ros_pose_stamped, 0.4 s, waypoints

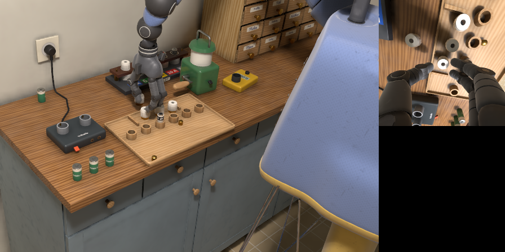R 624 94 931, 0 1 -100, -99 11 0, 38, tips 0 -31 177, 15 29 178, -15 30 179. Camera -201 1221 1817, 41 -71 -57, -83 -55 9
pose: {position: {x: 0.6239, y: 0.0942, z: 0.9314}, orientation: {x: -0.666, y: 0.746, z: 0.001, w: 0.004}}
gripper: {position: 0.0378}
thumb: {thumb_x: 0.0000, thumb_y: -0.0309, thumb_z: 0.1768}
index: {index_x: 0.0152, index_y: 0.0292, index_z: 0.1781}
middle: {middle_x: -0.0152, middle_y: 0.0296, middle_z: 0.1786}

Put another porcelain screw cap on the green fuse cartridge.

pose: {position: {x: 0.6229, y: 0.0941, z: 0.9010}, orientation: {x: -0.666, y: 0.746, z: 0.001, w: 0.004}}
gripper: {position: 0.0381}
thumb: {thumb_x: 0.0000, thumb_y: -0.0310, thumb_z: 0.1767}
index: {index_x: 0.0152, index_y: 0.0289, index_z: 0.1781}
middle: {middle_x: -0.0152, middle_y: 0.0297, middle_z: 0.1786}
